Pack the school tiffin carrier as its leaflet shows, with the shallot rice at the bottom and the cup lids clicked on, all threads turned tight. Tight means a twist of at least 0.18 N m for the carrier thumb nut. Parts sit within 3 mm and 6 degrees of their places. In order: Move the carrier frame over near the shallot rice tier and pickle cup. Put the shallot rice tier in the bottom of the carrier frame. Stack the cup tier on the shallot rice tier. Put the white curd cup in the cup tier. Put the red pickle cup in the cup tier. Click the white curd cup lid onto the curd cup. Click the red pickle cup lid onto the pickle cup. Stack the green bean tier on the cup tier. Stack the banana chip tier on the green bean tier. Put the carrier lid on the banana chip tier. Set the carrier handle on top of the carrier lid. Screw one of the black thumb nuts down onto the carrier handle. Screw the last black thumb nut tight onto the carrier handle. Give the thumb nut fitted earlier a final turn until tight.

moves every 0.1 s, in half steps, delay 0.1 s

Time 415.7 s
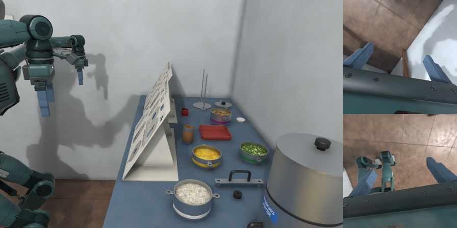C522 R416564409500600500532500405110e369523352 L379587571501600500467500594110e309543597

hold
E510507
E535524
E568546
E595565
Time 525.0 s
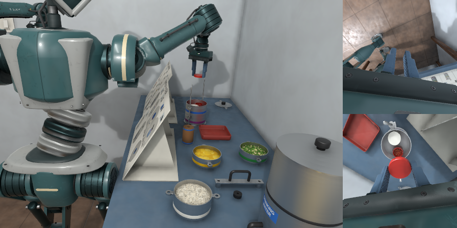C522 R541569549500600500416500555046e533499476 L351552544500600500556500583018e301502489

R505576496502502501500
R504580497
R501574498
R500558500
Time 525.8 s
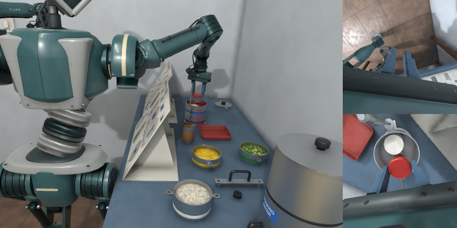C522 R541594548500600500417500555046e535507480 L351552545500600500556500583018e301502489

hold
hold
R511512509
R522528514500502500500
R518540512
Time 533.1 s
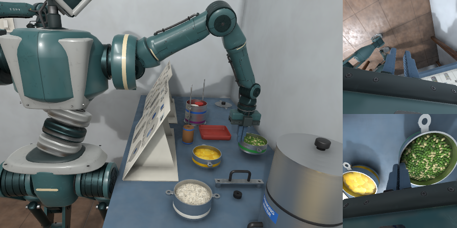C522 R576608465499600500599500512002e534492440 L351552544500600500556500583018e301502489

R474394554500438500500
R474392554500432500500
R473392556501428498500
R472394558501424498500
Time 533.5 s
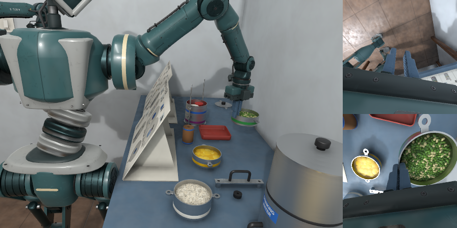C522 R570585477500600499583501556002e526483435 L351552544500600500556500583018e301502489

R470400561500424500500e488492477
R467406567500422500500e510522469
R465420575501422498500e527536481
R462434584501422498500e530530512
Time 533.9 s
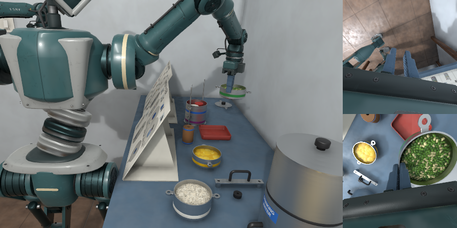C522 R563564491500600499538501593002e527486431 L351552545500600500556500583018e301502489

R456452595502422501500e529520543
R451476605502422501500e531524563
R450494610503424499500
R449504611503426499500
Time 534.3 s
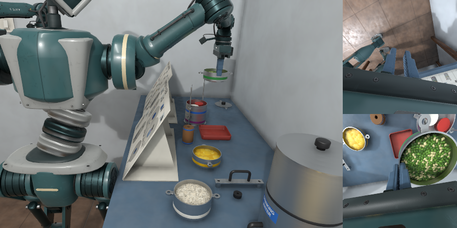C522 R554556512501600499480501598002e533491443 L351552545500600500556500583018e301502489

R448508613502430501500
R447512612502434501500
R450514607503442502500
R454516596503452502500
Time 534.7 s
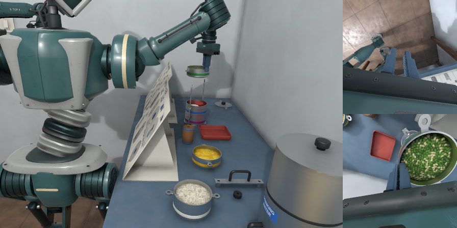C522 R544557533501600498438502579002e535495460 L351552545500600500556500583018e301502489

R463514578504464500500
R472510558503476499500
R482504536502486501500
R491500516
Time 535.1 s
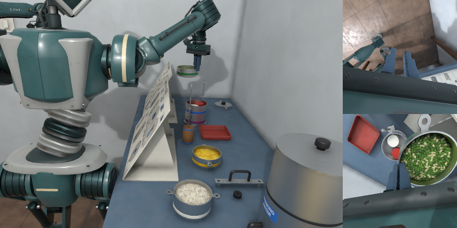C522 R537560550501600499419501558002e530495476 L351552545500600500556500583018e301502489

hold
hold
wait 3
R501498498
hold
